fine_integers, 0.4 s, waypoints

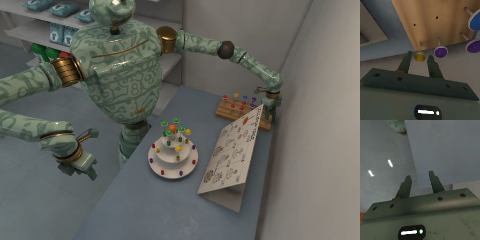R 429 -328 282, -1 2 -100, 84 54 0, 45. L 543 590 98, 29 -2 -96, -1 100 -2, 41. Base. Camera 856 -257 892, -54 39 -74, 58 81 1
42859,-32774,28206,-14938,-27487,-158,4549,54290,58971,9761,-258,28505,-317,4063,0,0,0

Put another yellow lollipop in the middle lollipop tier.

42831,-32724,28220,-14958,-27477,-178,4549,54369,59023,9170,-196,28501,-337,4063,4,5,3
